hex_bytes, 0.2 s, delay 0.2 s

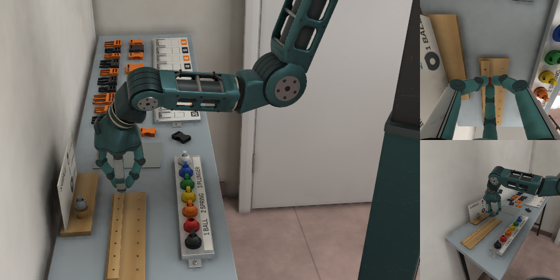R -183 678 965, 0 100 0, 91 0 -41, 6, tips 0 -12 152, 10 6 152, -10 6 151. Base. Camera 738, 0 51 86, 100 0 0

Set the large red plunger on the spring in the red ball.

7A5A7D7EF7EF8087D0FFF80080D7FD7F57F17FA8117F77FB800800800
